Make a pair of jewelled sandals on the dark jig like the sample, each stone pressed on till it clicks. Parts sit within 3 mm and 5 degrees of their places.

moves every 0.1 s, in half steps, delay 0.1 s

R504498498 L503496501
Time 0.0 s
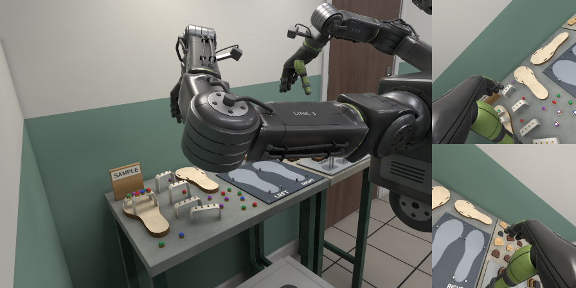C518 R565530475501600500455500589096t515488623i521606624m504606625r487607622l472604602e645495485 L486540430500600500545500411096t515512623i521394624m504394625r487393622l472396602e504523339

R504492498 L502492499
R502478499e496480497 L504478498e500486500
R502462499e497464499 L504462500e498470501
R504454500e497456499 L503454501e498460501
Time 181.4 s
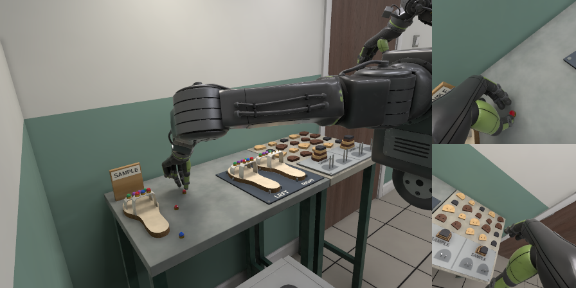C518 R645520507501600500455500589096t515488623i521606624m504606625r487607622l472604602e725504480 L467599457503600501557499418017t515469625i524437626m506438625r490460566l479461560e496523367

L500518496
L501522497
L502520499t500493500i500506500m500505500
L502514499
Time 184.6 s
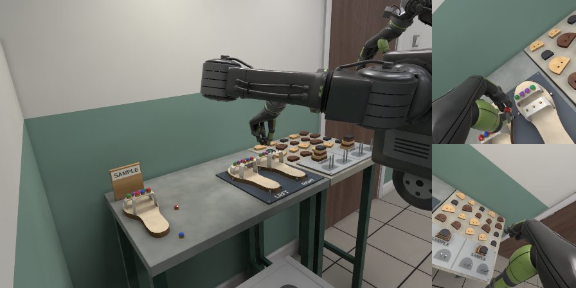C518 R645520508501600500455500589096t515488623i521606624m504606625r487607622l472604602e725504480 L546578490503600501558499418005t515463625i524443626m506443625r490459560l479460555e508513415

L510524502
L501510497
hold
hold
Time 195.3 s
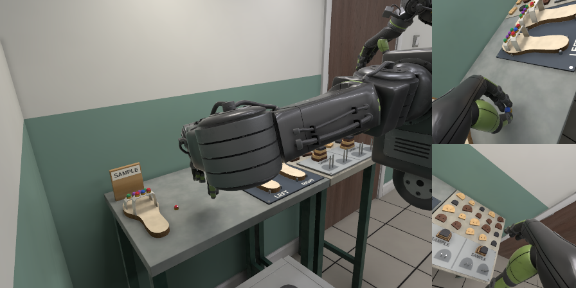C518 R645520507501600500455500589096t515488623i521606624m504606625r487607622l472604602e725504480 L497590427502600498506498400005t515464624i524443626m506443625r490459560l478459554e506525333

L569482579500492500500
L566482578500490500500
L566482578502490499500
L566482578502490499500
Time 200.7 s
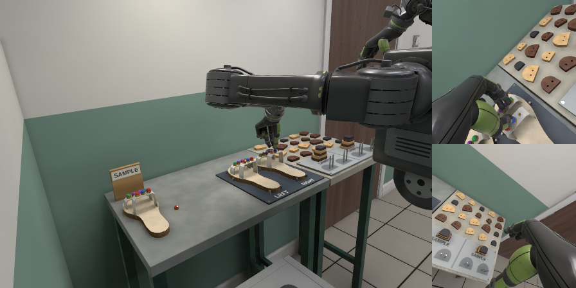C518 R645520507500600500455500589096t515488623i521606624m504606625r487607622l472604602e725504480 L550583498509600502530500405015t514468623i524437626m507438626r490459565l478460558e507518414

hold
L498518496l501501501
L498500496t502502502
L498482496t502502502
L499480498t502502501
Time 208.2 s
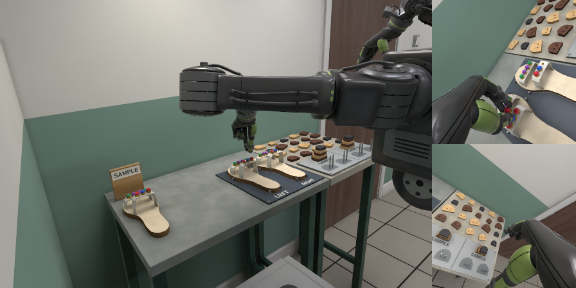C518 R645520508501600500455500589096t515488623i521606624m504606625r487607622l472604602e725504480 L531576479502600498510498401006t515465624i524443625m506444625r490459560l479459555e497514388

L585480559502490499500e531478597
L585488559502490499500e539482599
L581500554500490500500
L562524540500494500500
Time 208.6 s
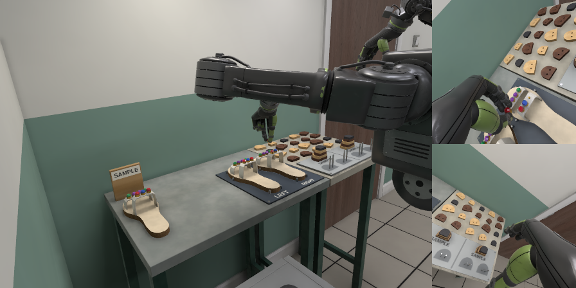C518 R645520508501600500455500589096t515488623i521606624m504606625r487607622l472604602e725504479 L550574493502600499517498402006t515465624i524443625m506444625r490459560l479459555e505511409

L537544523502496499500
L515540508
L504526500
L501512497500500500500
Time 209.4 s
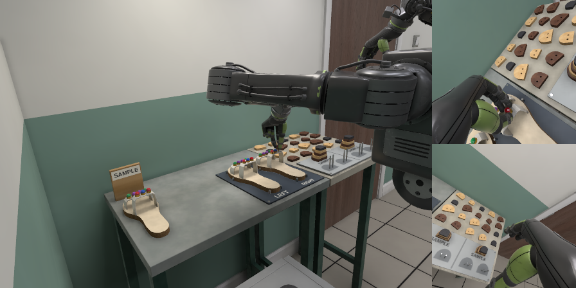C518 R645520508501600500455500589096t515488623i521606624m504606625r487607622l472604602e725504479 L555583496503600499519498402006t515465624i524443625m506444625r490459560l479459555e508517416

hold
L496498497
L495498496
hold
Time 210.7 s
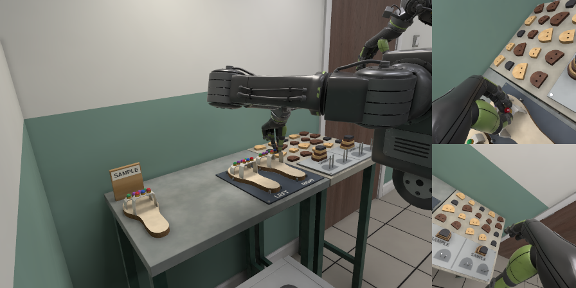C518 R645520508501600500455500589096t515488623i521606624m504606625r487607622l472604602e725504479 L555585497503600499519499402006t515465624i524444625m506444626r490459560l479459555e509519416

hold
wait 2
L499500498
hold
hold
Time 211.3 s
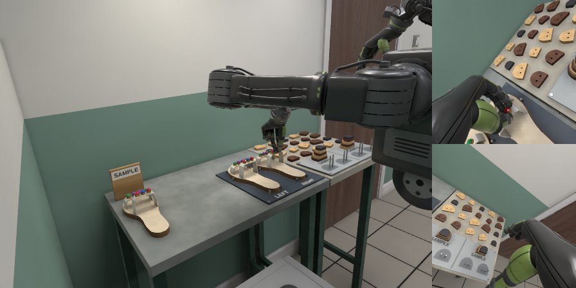C518 R645520508501600500455500589096t515488623i521606624m504606625r487607622l472604602e725504479 L555585497503600499519499402006t515465624i524444625m506444626r490459560l479459555e509519416

Lt500497499
Lt500499500i500501500m500501500
Lt500501500i500499500m500499500
L499496498t500503500i500496500m500496500
L499494498t500504500i500496500m500495500
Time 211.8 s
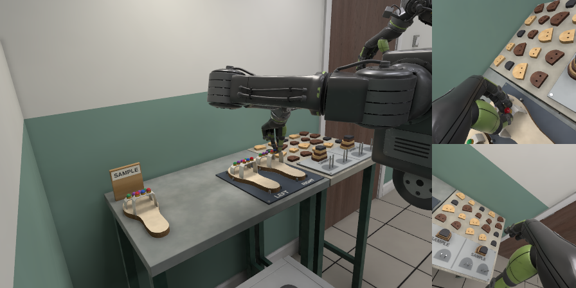C518 R645520508501600500455500589096t515488623i521606624m504606625r487607622l472604602e725504479 L555585497503600499519499402008t514466624i524443625m506444626r490459560l479459555e509519416

L499490498
L498482501501500497500t500501500i500497500m500497500r500500502l500500502e499488498
L498476508503500496500r500501503e499486498
L495482516503500494500r500501504e500496500
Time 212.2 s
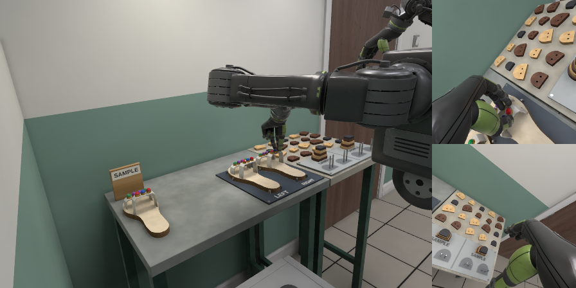C518 R645519508501600500455500589096t515488623i521606624m504606625r487607622l472604602e725503479 L555583497504600500519499402015t514469624i524439625m506439626r490459562l478459556e508516416

L494494519502500492500r500500502l500500502e500504500
L495500512r500500502
L497504504r500500502
L499510498l500501501
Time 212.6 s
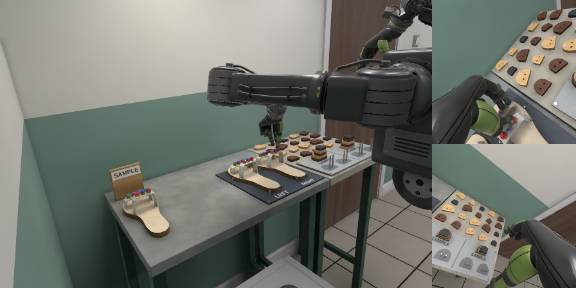C518 R645520508501600500455500589096t515488623i521606624m504606625r487607622l472604602e725504479 L554582501508600501519499402016t514469624i524438625m506438626r490460565l478459558e509517417

L500516496
L500520496t501500500
L500522496l501501501
L498522496t501501501
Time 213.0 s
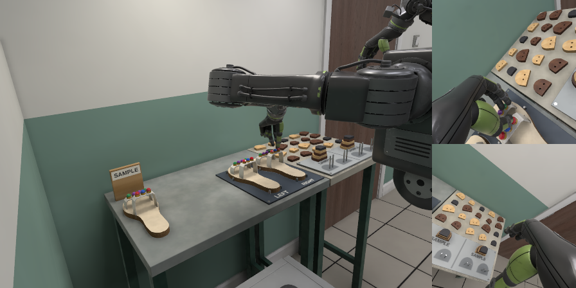C518 R645520507500600500455500589096t515488623i521606624m504606625r487607622l472604602e725504480 L554583501508600502519500402015t514468624i524438625m506438626r490460566l478460559e509518417

Lt502501501
hold
L498520496
L498502496t502502501
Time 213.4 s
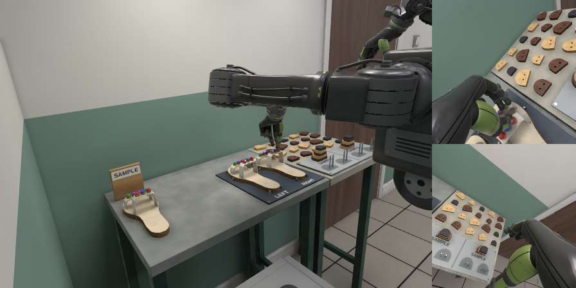C518 R645520507500600500455500589096t515488623i521606624m504606625r487607622l472604602e725504480 L554583501508600501519500402015t514468624i524438625m506438626r490460566l479461559e509518417

L500484496
L501482497t501502501
Lt499500500
L500494496t499499500
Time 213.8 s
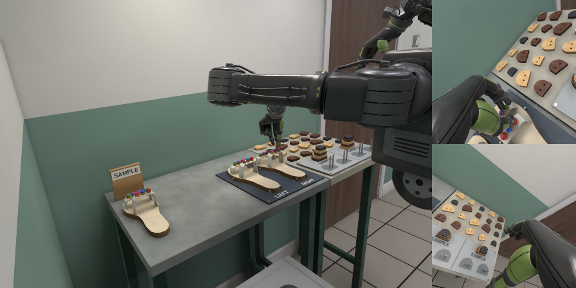C518 R645520508501600500455501589096t515488623i521606624m504606625r487607622l472604602e725504479 L554581501508600501519499402017t516470625i524438625m506438626r490460566l479461559e509517416

hold
hold
hold
L496488497500498500500
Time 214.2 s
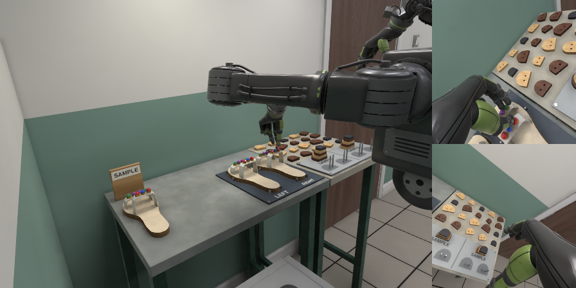C518 R645520508501600500455500589096t515488623i521606624m504606625r487607622l472604602e725504479 L554580501508600501519500402016t515469625i524438625m506438626r490460566l479461559e509517416

L495480496502496504500
L484480491505490518500
L470486486508482532500e510474510
L460492485513476541500e513480516
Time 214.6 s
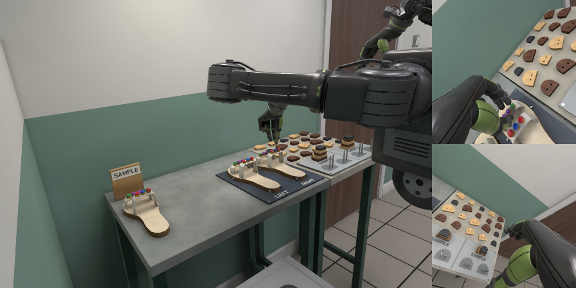C518 R645520508501600500455500589096t515488623i521606624m504606625r487607622l472604602e725504479 L550577500495600504527506404016t515469625i524438625m506438626r490460566l479461559e509513417

L457498482515472546500e517494523
L454500481521470548500e519500526
L452502482523472547500
L457504482522476542500
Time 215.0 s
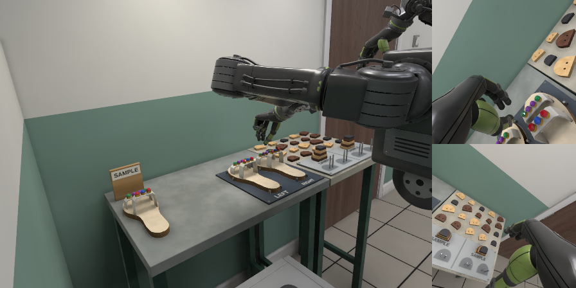C518 R645520508501600500455500589096t515488623i521606624m504606625r487607622l472604602e725504479 L539577496459590513540531414016t515469625i524438625m506438626r490460566l479461559e513513422

L464508483520480537500
L476514490513486525500
L488516495506494511500
L495510496502498504500
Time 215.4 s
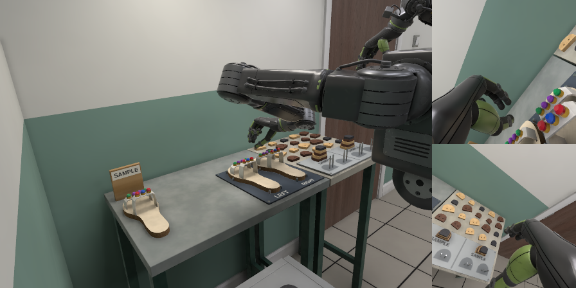C518 R645520508501600500455500589096t515488623i521606624m504606625r487607622l472604602e725504479 L533579495441579517541547422016t515469625i524438625m506438626r490460566l479461559e516517426

L498504496
hold
hold
L499490494499500498500t500505500i500495500m500494500
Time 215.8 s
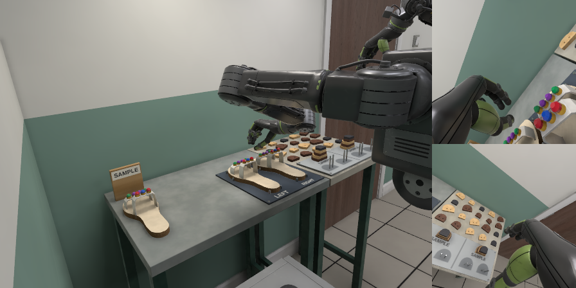C518 R645520508501600500455500589096t515488623i521606624m504606625r487607622l472604602e725504479 L533580494441579517541548422016t515469625i524438625m506438626r490460566l479461559e516518426

L499480485500500496500t500517500i500483500m500482500
L498464474497500490500t500528499i500472500m500474500e482470475
L496450463495500487500t500533500i500465500m500468501e473460462
L494430454495500482500t500528498m500472499e467456445
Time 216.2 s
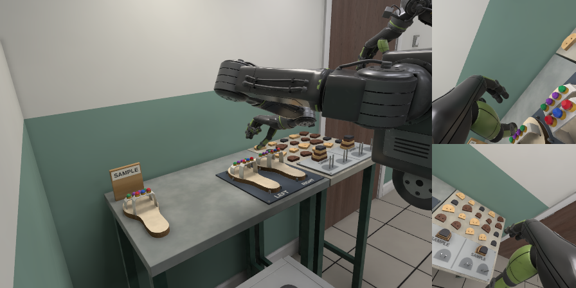C518 R645520508501600500455500589096t515488623i521606624m504606625r487607622l472604602e725504479 L533573490446583515544543422069t515495625i524409626m506412626r490460566l479461559e512513421

L494418446493500479500t500517498i499487499e464452433
L494416442492500477500i499495498e467454425
L495418444493500479500t500503499i500497499e471458425
L494428451494500480500
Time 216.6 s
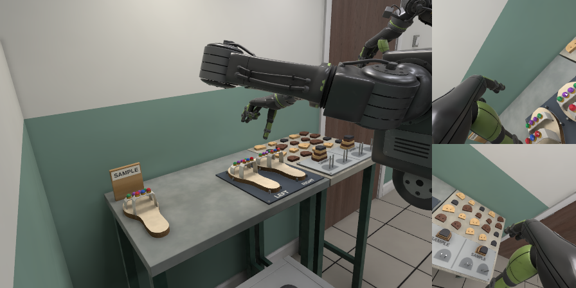C518 R645520507501600500455500589096t515488623i521606624m504606625r487607622l472604602e725504479 L532555478461591512550532420096t515512623i523397625m506394625r490460566l479461559e505502405

L495446460496500484500
L498478474497500490500
L500502487497500495500
L500508496
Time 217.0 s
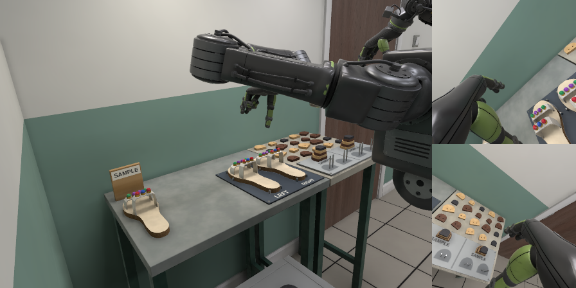C518 R645520507501600500455500589096t515488623i521606624m504606625r487607622l472604602e725504480 L532550472469595509553525419096t515512623i524394624m506394625r490460566l479461559e502501397

hold
L501498497
hold
hold
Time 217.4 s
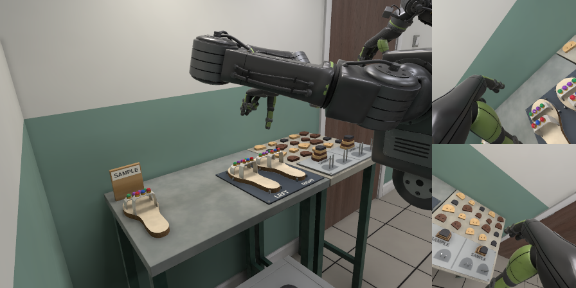C518 R645520508501600500455500589096t515488623i521606624m504606625r487607622l472604602e725504480 L532550472469595509553525419096t515512623i524394624m506394625r490460566l479461559e502501397

hold
hold
hold
hold
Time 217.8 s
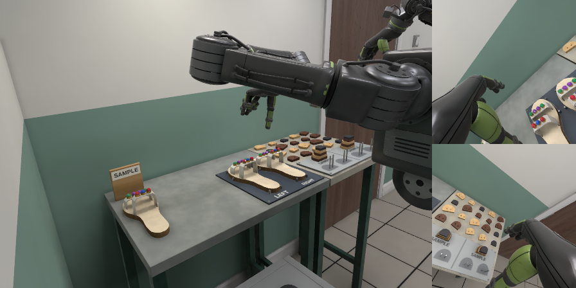C518 R645520508501600500455500589096t515488623i521606624m504606625r487607622l472604602e725504480 L532550472469595509553525419096t515512623i524394624m506394625r490460566l479461559e502501397

hold
hold
hold
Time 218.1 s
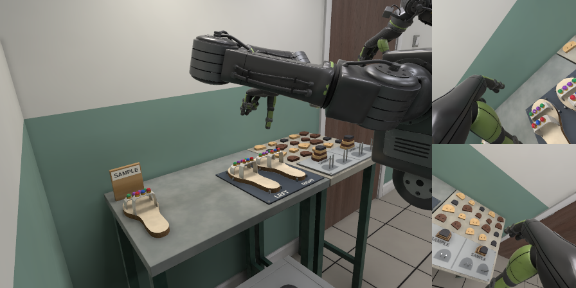C518 R645520508501600500455500589096t515488623i521606624m504606625r487607622l472604602e725504480 L532550472469595509553525419096t515512623i524394624m506394625r490460566l479461559e502501397

hold
hold
hold
hold
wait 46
done
